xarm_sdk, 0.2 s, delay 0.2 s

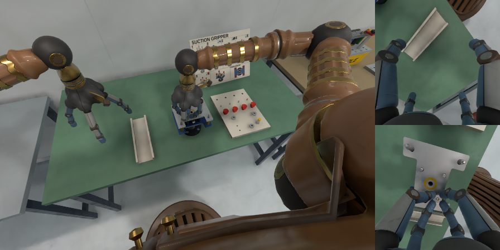R 534 -187 169, 1 0 -100, -82 57 0, 19, tips 0 -19 179, 20 0 179, 1 20 179, -19 0 179. L 593 168 244, 0 0 -100, -100 6 0, 195, tips 0 110 179, 110 0 179, 0 -110 179, -109 0 179. Camera 102 -25 770, 52 -20 -83, -35 -94 0
right.set_servo_cartesian([534.5, -187.2, 169.0, -179.7, 0.2, -124.4])
right.set_gripper_position(84)
right.move_thumb(0.0, -19.2, 178.9)
right.move_index(20.1, -0.3, 179.4)
right.move_middle(0.6, 19.6, 179.0)
right.move_ring(-19.3, 0.2, 178.7)
left.set_servo_cartesian([592.8, 167.7, 244.1, -180.0, 0.0, -93.2])
left.set_gripper_position(850)
left.move_thumb(0.0, 109.8, 178.5)
left.move_index(110.0, -0.1, 178.8)
left.move_middle(0.0, -110.2, 178.6)
left.move_ring(-109.4, -0.1, 179.4)

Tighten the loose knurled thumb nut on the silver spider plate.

right.set_servo_cartesian([534.3, -187.9, 165.6, -179.8, 0.3, -169.1])
right.set_gripper_position(76)
right.move_thumb(0.0, -18.2, 178.7)
right.move_index(19.2, 1.3, 179.2)
right.move_middle(-1.5, 18.8, 179.2)
right.move_ring(-19.0, -0.1, 178.8)
left.set_servo_cartesian([593.0, 167.7, 244.2, -180.0, -0.1, -93.2])
left.move_thumb(0.0, 109.1, 178.7)
left.move_index(109.0, -0.3, 178.7)
left.move_middle(0.0, -109.6, 178.7)
left.move_ring(-109.2, -0.3, 179.5)
